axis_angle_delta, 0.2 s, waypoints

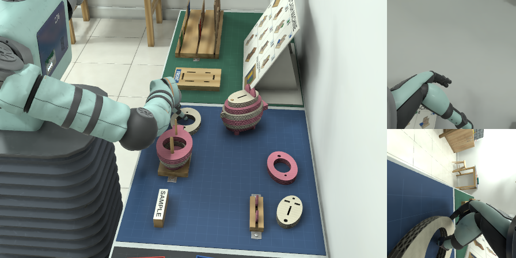R 360 213 14, 47 25 -84, -48 88 0, 29, tips 12 11 104, 12 68 105, 5 37 62. L 459 308 516, 30 -85 -44, -95 -25 -17, 81, tips 13 10 103, 18 -89 104, 3 -89 105. Base. Camera 520 -980 877, -8 79 -61, 100 9 -2

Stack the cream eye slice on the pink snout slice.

right position: -0.1 0.0 0.0; gripper: 2.3; thumb: 0.0 0.6 0.0; index: 0.0 -0.5 0.0; middle: 0.0 0.0 0.0
left position: 0.0 0.0 0.0; rotation: 0.28 0.96 0.01 0.1
base: 0.0 0.0 0.0
